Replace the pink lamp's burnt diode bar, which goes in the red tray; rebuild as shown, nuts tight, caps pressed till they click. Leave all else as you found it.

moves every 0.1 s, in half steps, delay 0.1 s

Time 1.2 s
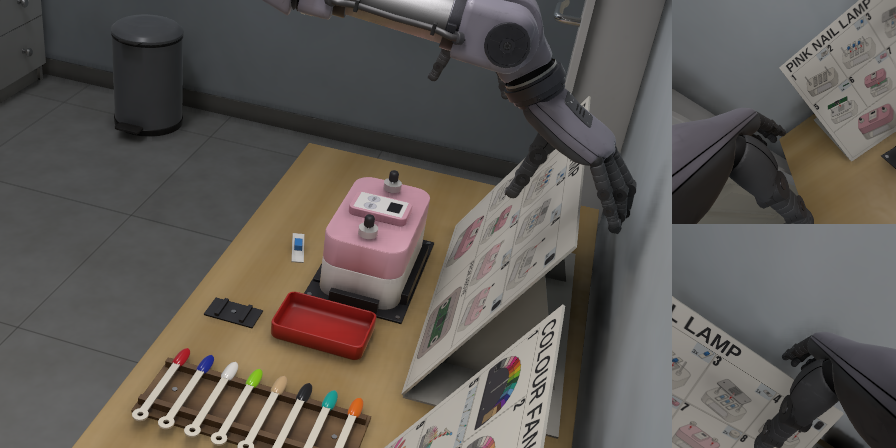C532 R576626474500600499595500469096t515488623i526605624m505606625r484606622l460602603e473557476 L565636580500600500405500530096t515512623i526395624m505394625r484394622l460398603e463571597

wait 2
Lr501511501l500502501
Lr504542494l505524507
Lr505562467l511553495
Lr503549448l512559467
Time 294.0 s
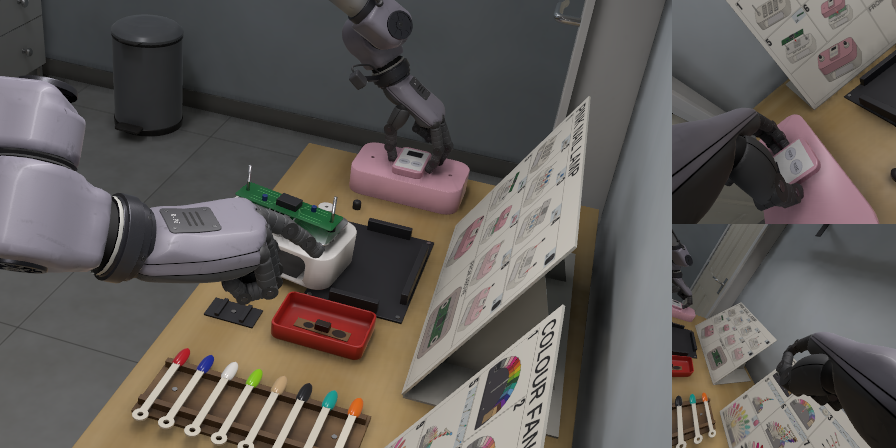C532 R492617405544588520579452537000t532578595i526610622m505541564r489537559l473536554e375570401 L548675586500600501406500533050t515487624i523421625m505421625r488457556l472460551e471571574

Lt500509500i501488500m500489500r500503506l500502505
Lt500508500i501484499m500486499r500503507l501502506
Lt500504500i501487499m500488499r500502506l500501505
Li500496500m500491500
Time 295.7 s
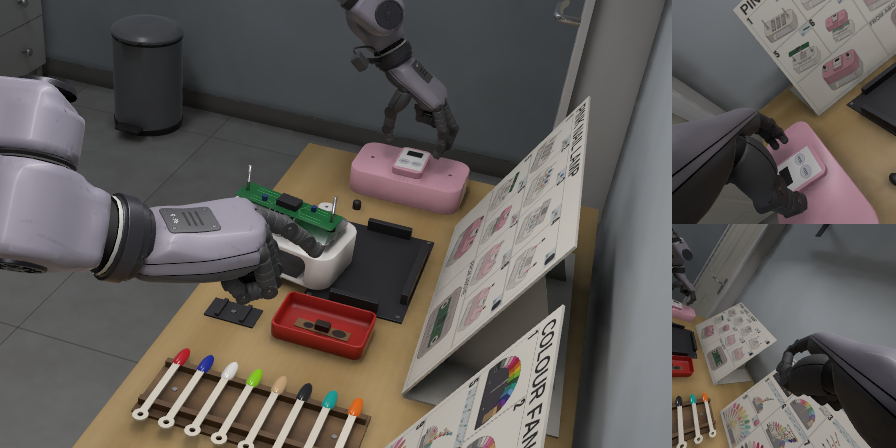C532 R492617405544588520579452537000t532578595i526610622m505541564r489537559l473536554e375570401 L548667586499600501406499533070t515496624i524411625m505410625r489460566l473462559e463568581

hold
L500500500
hold
hold
hold
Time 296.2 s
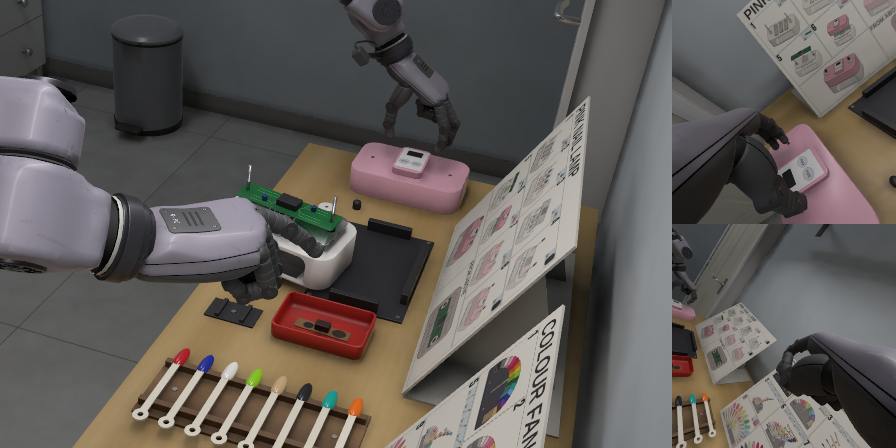C532 R492617405544588520579452537000t532578595i526610622m505541564r489537559l473536554e375570401 L548666586500600501406499533071t515497624i524411625m505410625r489460566l473462559e463568581

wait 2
Lt500504501i501493499m500497500r500500501
Lt499518498i502478494m500485497r500499513l500501507
Lt500531491i503469488m500471490r499475541l499493530
Lt500533484i504467482m500464483r494429542l492457544
Lt501523485i503478485m500476486r492413518l483416516
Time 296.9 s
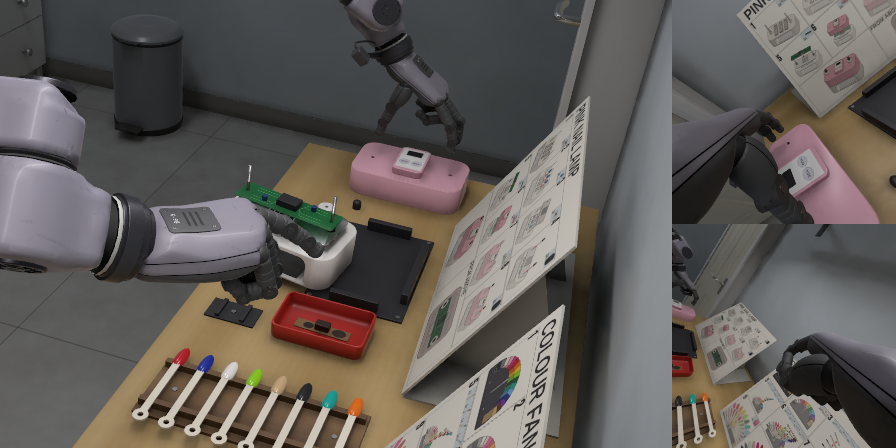C532 R492617405544588520579452537000t532578595i526610622m505541564r489537559l473536554e375570401 L548666586500600501406499533096t515526617i528379613m505381616r487433609l471452593e463568581

Lm500485489r495441497l484426493
Lm500494495r497473489
Lr499490494l498491490
Lt500501499l499495493
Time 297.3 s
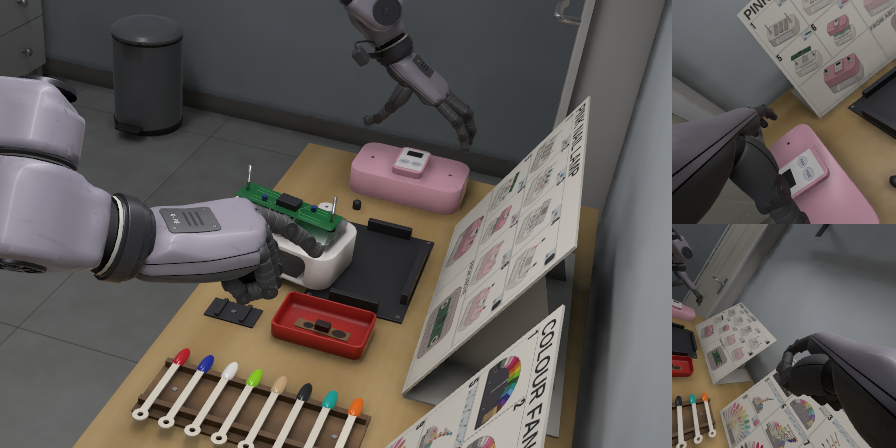C532 R492617405544588520579452537000t532578595i526610622m505541564r489537559l473536554e375570401 L548666586500600501406499533096t516537607i529368604m505367605r481369603l456379587e463568581

Ll499496495 B500498500
B500490500
B500475500
B500461500
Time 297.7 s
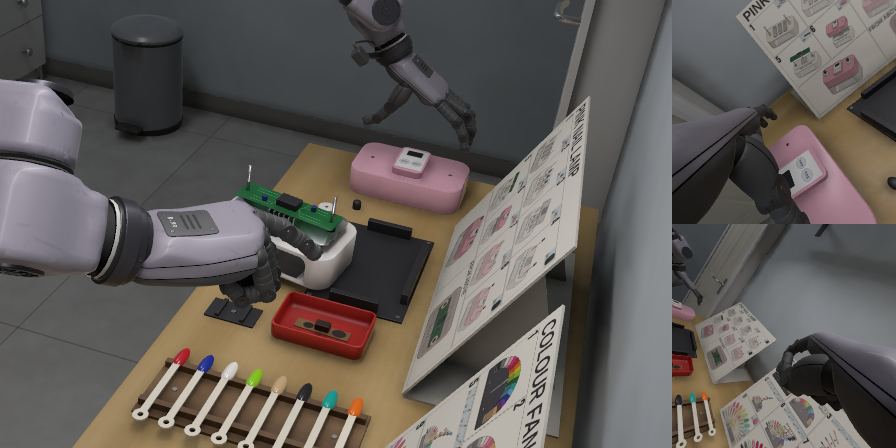C532 R490617399544588520579452537000t532578595i526610622m505541564r489537559l473536554e374570397 L546665580500600501406499533096t515538607i529368604m505367605r481367602l455375582e462567577

B500453500
B500454499
B500464499
B500480500
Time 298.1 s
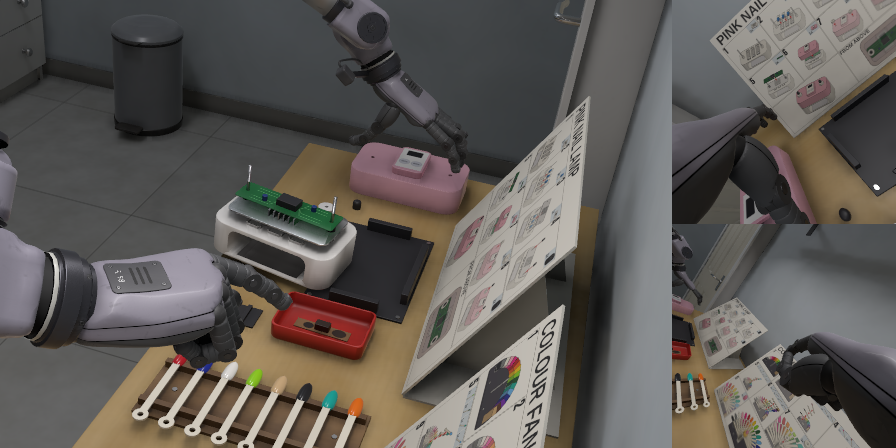C532 R484617381544588520579452537000t532578595i526610622m505541564r489537559l473536554e368569379 L540666561500600501406499533096t515538607i529368604m505367605r481367602l455375582e456568559

hold
hold
hold
hold
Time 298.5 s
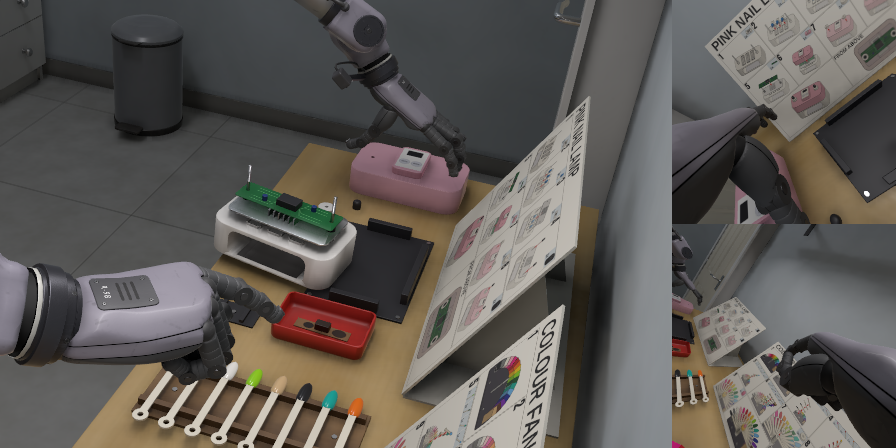C532 R484617382544588520579452537000t532578595i526610622m505541564r489537559l473536554e367570378 L540666562500600501406499533096t515538607i529368604m505367605r481367602l455375582e455568557

hold
hold
L498490499500498500500t499500500i500502502m500502502r500502502l501502503
L495476497t500497502i499505505m500505505r501505505l501504506
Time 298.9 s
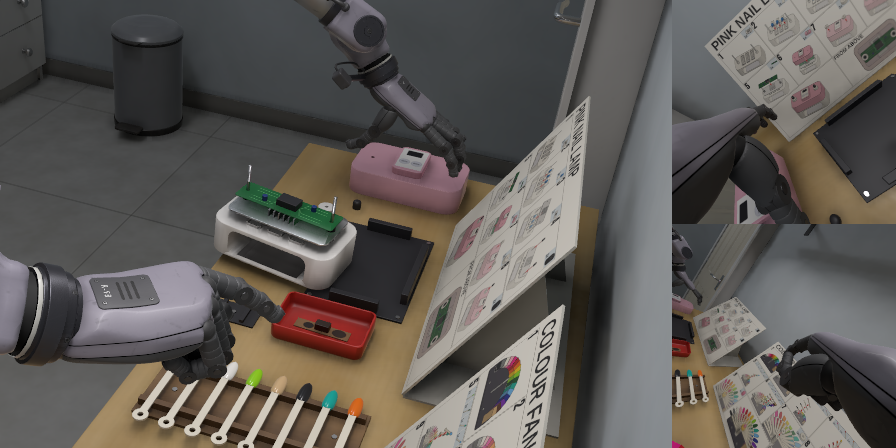C532 R484617382544588520579452537000t532578595i526610622m505541564r489537559l473536554e367570378 L540664562500600501405499532096t515537607i529369606m505368606r481369603l455376583e455567558

L492454494500494500500t500493505l501505506
L487434491500490500500t500496502i499505504m500505504r501505504l501504505
L479428485498484499500t500496503i499506505m500505505r501505504l501504504
L473434476498478499500t500499500i500502501m500501500
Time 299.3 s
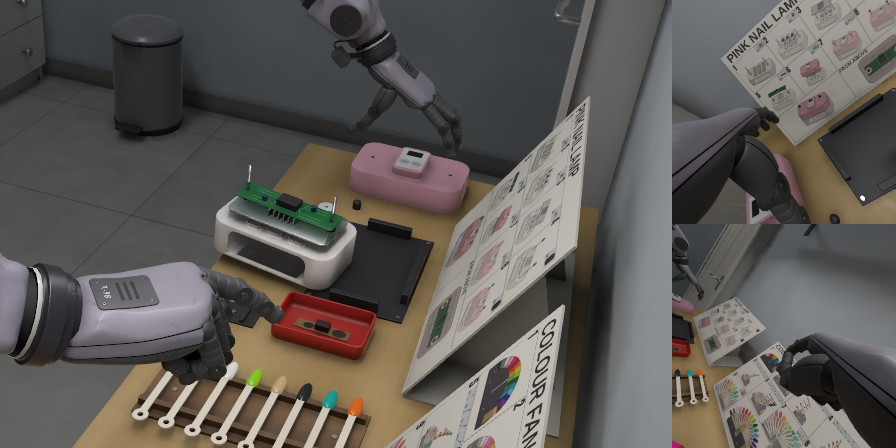C532 R484617382544588520579452537000t532578595i526610622m505541564r489537559l473536554e367569378 L536651560500600501403499523096t515532611i528376612m505374613r482375609l457382590e446561566

L464458465500466500500t499490506i500506503m500503501r500502502
L455480456500454500500t500499502i500501502m500502502r500501501
L442494444500440500500t500495503i500503502m500503502
L430500433503426500500t500504497i500498499m500499500l500498499
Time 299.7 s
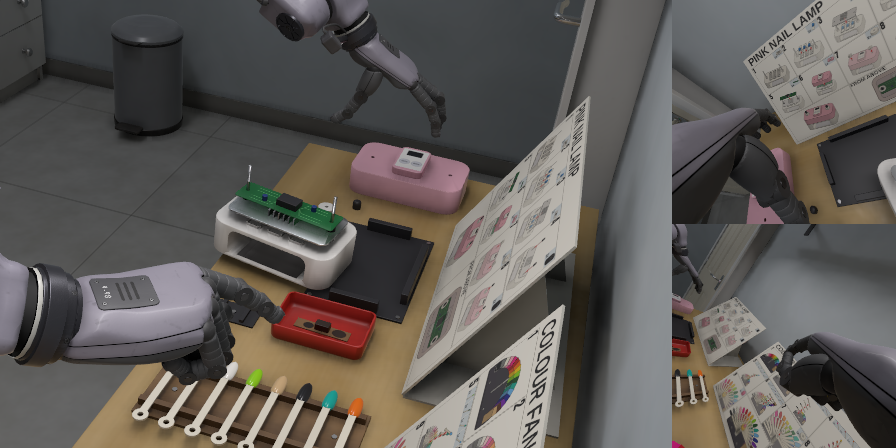C532 R484617382544588520579452537000t532578595i526610622m505541564r489537559l473536554e367570378 L526646549499600501401499485096t515527614i528379614m505377614r482377610l457383591e432561563

L423502426504418501500t500503499i500499500m500500501l500500501
L421502424504418501500t500503500i500499500m500500501l500500501
L423500428503420502500
L428502432503424502500
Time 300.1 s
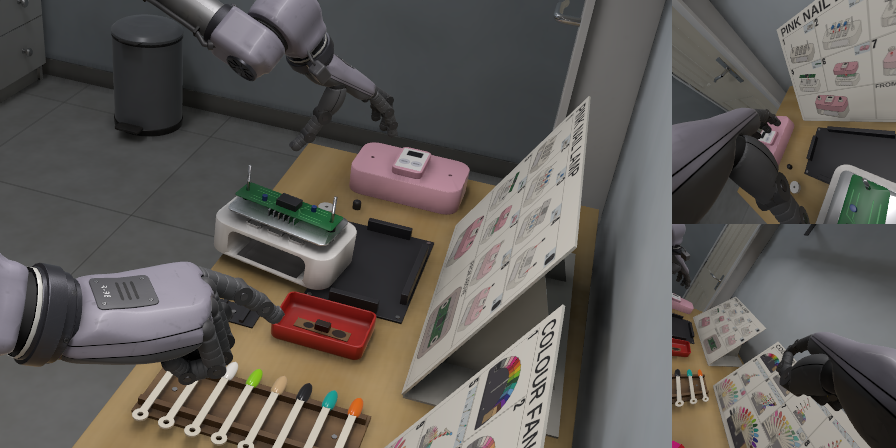C532 R484617381544588520579452537000t532578595i526610622m505541564r489537559l473536554e367570378 L509646534498600503427500432096t515530614i528378614m505377615r482377610l457383591e416574535

L440504443502436504500
L451506451500448503500
L469520468500466503500
L484538484500482503500
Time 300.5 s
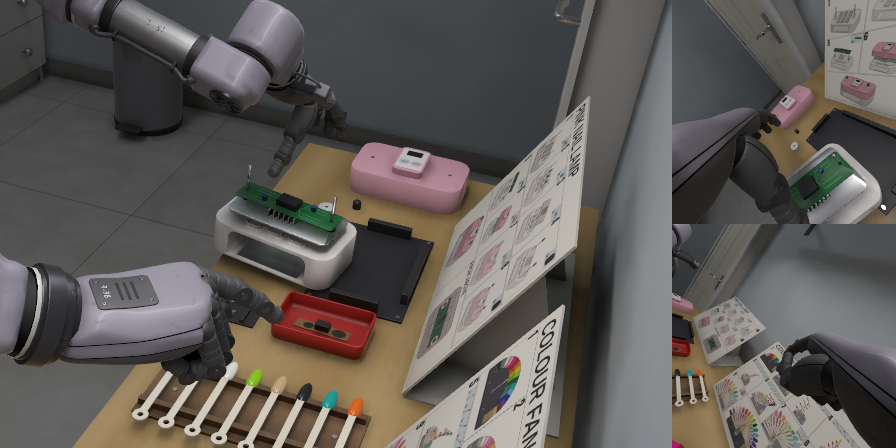C532 R484617381544588520579452537000t532578595i526610622m505541564r489537559l473536554e367570378 L500649525496600502454500411096t515530614i528378614m505377615r482377610l457383591e412577515

L495548494
L500552497
L501546498
L501534498
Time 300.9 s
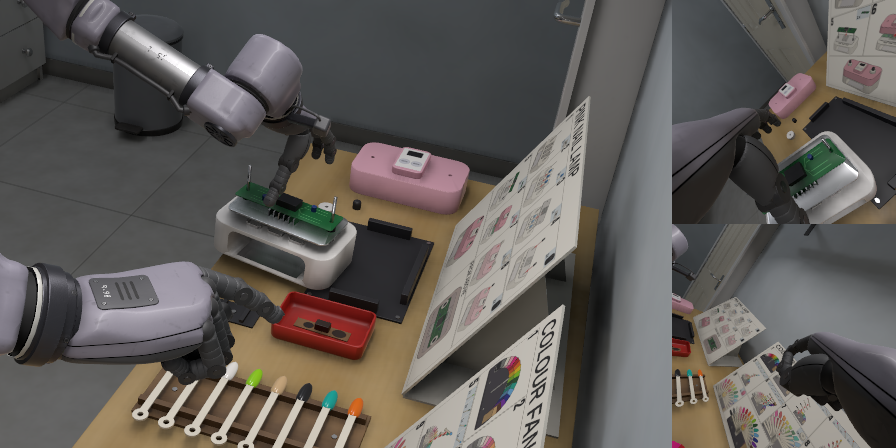C532 R484617381544588520579452537000t532578595i526610622m505541564r489537559l473536554e367570378 L500659525495600502455500411096t515530614i528378614m505377615r482377610l457383591e416579513

L500520500
L500512500
hold
L501504498
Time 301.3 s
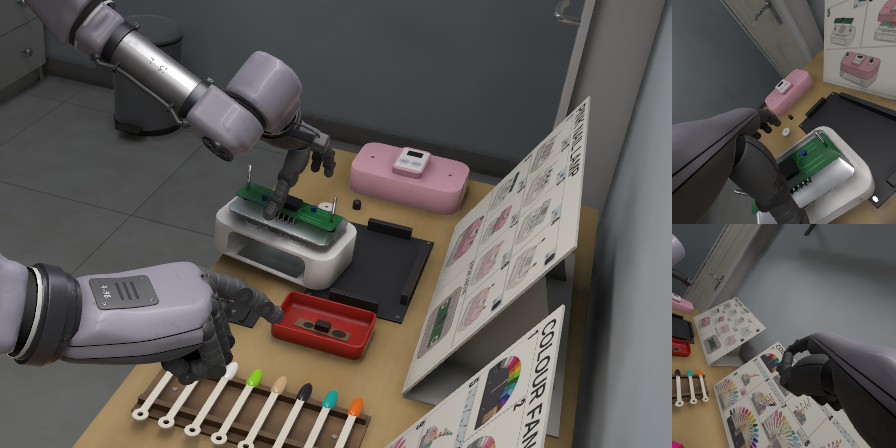C532 R484617382544588520579452537000t532578595i526610622m505541564r489537559l473536554e367570378 L500661525495600502455500411096t515530614i528378614m505377615r482377610l457383591e417580513

L500502500
hold
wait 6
L499500502
hold
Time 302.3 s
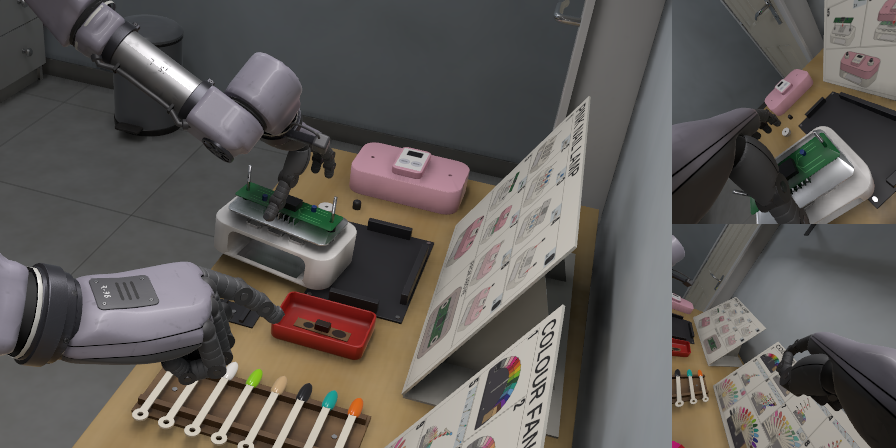C532 R484617382544588520579452537000t532578595i526610622m505541564r489537559l473536554e367570378 L500662525495600502455500411096t515530614i528378614m505377615r482377610l457383591e417580513

hold
hold
L500512500
L498524499498498499500
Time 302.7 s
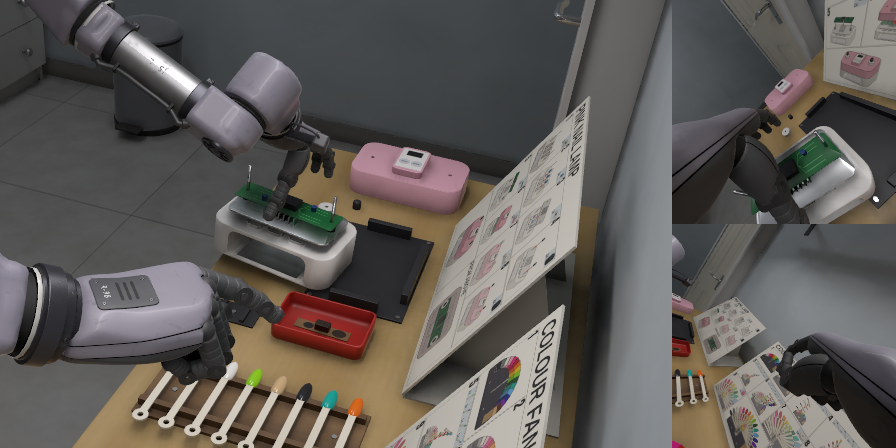C532 R484617382544588520579452537000t532578595i526610622m505541564r489537559l473536554e367570378 L500663525495600502455500410096t515530614i528378614m505377615r482377610l457383591e417580513

L496534499
L496538499
L496534499
L498526499
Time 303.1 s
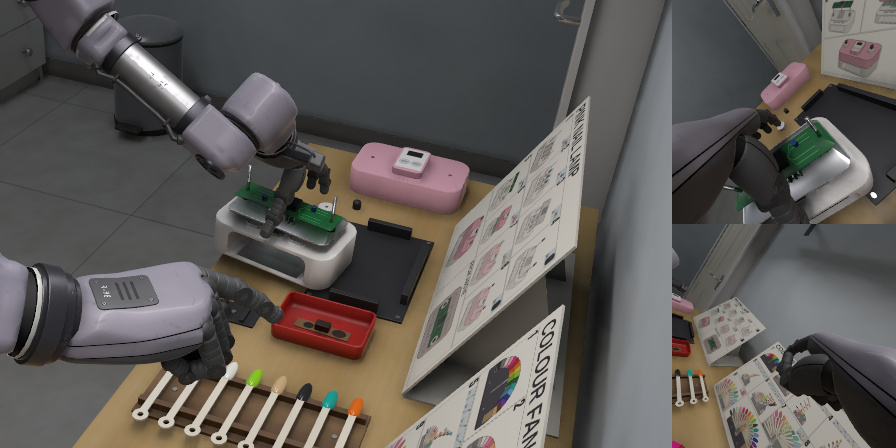C532 R484617382544588520579452537000t532578595i526610622m505541564r489537559l473536554e367570378 L499671525495600502456499410096t515530614i528378614m505377615r482377610l457383591e420581512

L499524502
L499522502
L500520500
L500518500
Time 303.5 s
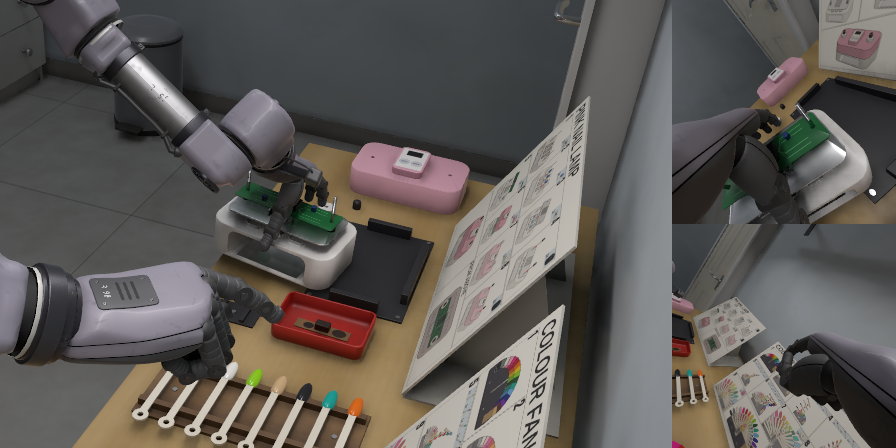C532 R484617382544588520579452537000t532578595i526610622m505541564r489537559l473536554e367570378 L499675525495600502456499410096t515530614i528378614m505377615r482377610l457383591e422582512

L500510500
hold
hold
Lt500499502i500502502m500503502r500501501l500501501
Lt500493503i499506504m500506504r500505504l501504504
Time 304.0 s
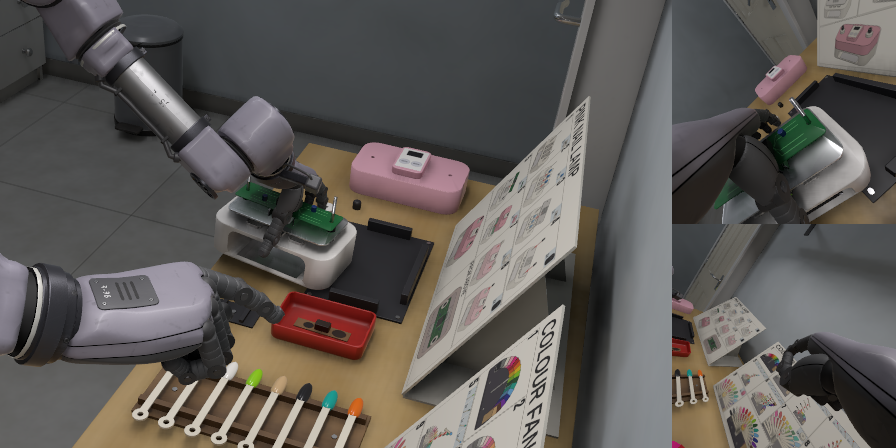C532 R484617382544588520579452537000t532578595i526610622m505541564r489537559l473536554e367570378 L499676525495600502456499410096t515530614i528378614m505377615r482377611l457383591e423582511

Lt500490504i499509506m500509506r501508506l502507507
Lt500489505i499510507m500510507r501510507l502509508
Li499511507m500511507r501510507l502510507
Lt500501500i500503501m500500499r500505503l501504503
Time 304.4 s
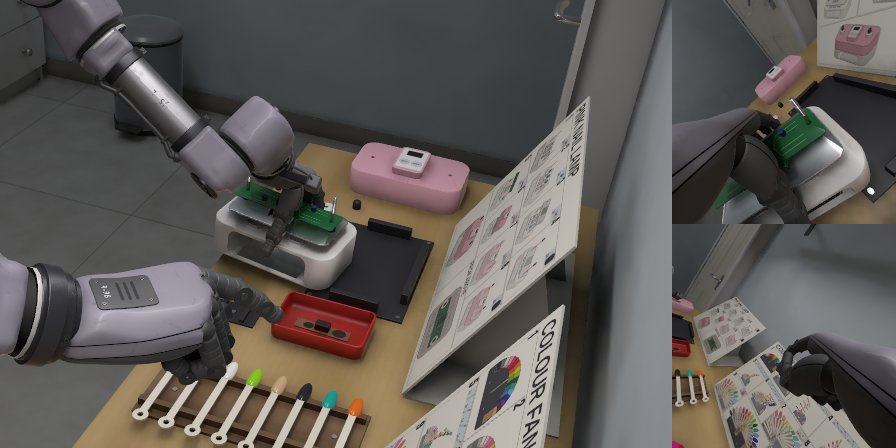C532 R484617382544588520579452537000t532578595i526610622m505541564r489537559l473536554e367569378 L499676525496600502456500410096t515522619i527384620m505388623r483388619l459394601e423582511

Li500504500
Li500501499
Lt500498501i499507502m500503502r500501501l500501500
Lt500493503m500505503r501505502l501504503
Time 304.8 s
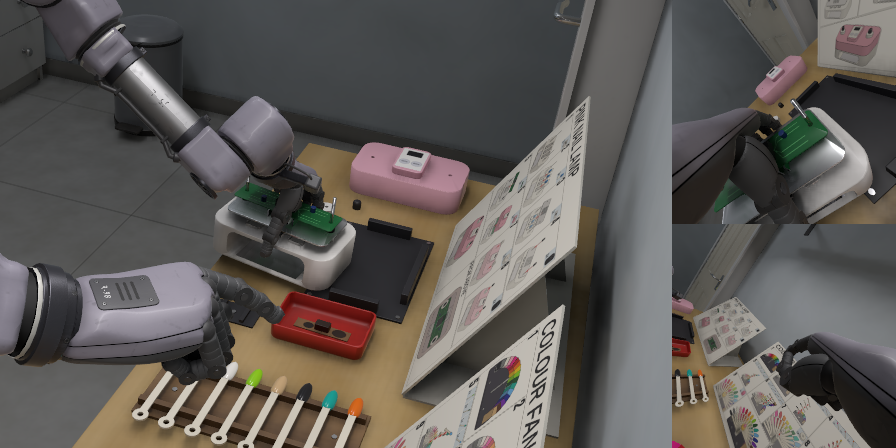C532 R484617382544588520579452537000t532578595i526610622m505541564r489537559l473536554e367570378 L499676525496600502456500410096t515522618i527389621m505388622r484390620l460396602e423582511

Lt500492503i500507503
Lt500492503m500503501r500502501
Lt500488503i499509504m500505502l501503502
Lt500488503i499510504r500502501
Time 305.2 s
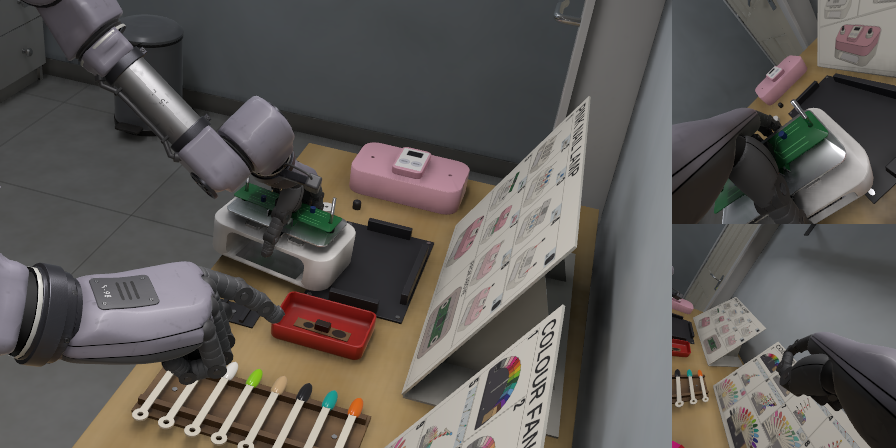C532 R484617382544588520579452537000t532578595i526610622m505541564r489537559l473536554e367570378 L499676525496600502456500410096t515518620i527388621m505390624r484390621l461399604e423582511

Lt500488503i499512505m500506502r500505501
Li499515505m500507501
L499500502t499488503i499517506
L499496502
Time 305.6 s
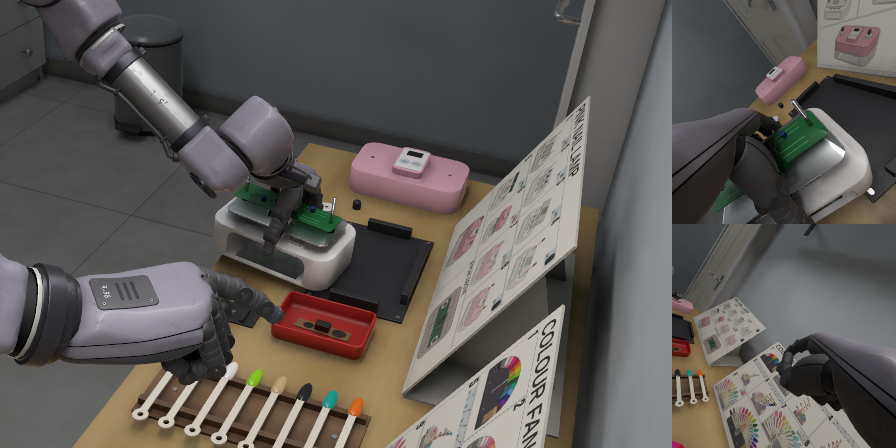C532 R484617382544588520579452537000t532578595i526610622m505541564r489537559l473536554e367570378 L499676525496600502456500410096t515518620i527388621m505391624r484391621l461401605e423582511

L500492500t499485503i499517505m500508501
L500490500t499484503i499518505
L500488500t499484503i499519505
L502488501t499483503i499519506m500510502r500506502
